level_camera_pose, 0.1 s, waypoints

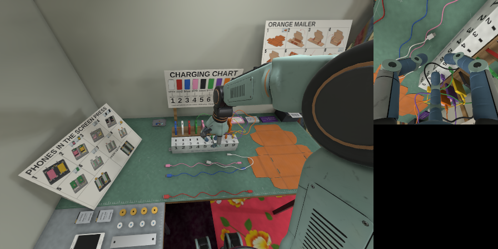R 122 501 392, -5 100 3, -22 -4 97, 33, tips 0 -24 147, 21 12 147, -21 12 146. Base. Camera 695, 0 71 71, 100 0 0
R530625348495600503478496597033t500500500i500500500m500500500 B500500500

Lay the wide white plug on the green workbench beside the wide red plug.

R535651345494600503478496597034m499500500
